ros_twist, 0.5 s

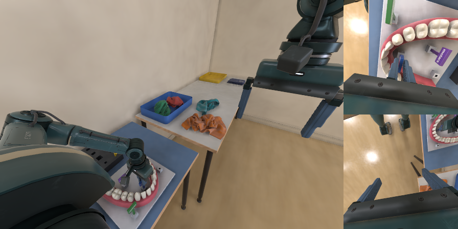R 417 6 493, 0 0 -100, 0 100 0, 110. L 298 354 87, 0 -1 -100, -2 100 -1, 13. Base. Camera 103 52 649, 70 49 -52, 58 -82 0

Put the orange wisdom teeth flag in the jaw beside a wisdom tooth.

right_twist: {linear: {x: 0.000, y: 0.000, z: 0.000}, angular: {x: 0.00, y: 0.00, z: 0.00}}
right_gripper: {position: 0.110}
left_twist: {linear: {x: 0.000, y: 0.000, z: 0.026}, angular: {x: 0.00, y: 0.00, z: 0.00}}
left_gripper: {position: 0.017}
cmd_vel: {linear: {x: 0.000, y: 0.000}, angular: {z: 0.000}}
